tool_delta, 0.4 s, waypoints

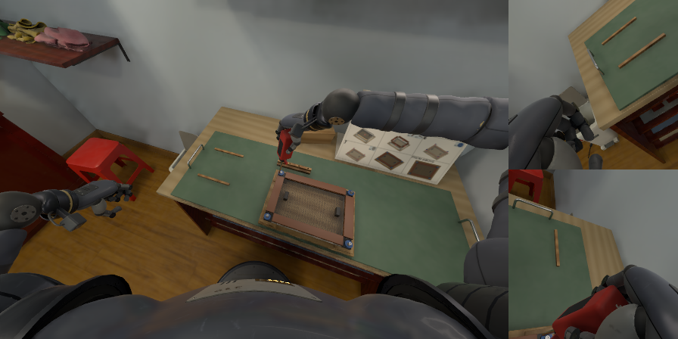R 109 416 393, 0 100 0, -59 0 81, 32, tips 30 24 123, 20 73 126, 2 68 125, -12 63 121, -28 67 109. L -404 496 212, 0 100 0, -29 0 -96, 8, tips 17 -30 107, 18 -63 108, 6 -44 74, -10 -40 66, -21 -39 59. Base. Head 0 55. Camera 1454, 0 82 57, 100 0 0

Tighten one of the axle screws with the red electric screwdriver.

R500499500500500486487t490537485i501473492m501491496r500497500l500500500 L500500500500500500499t500500500i500500501m500500500r500500500l500499500
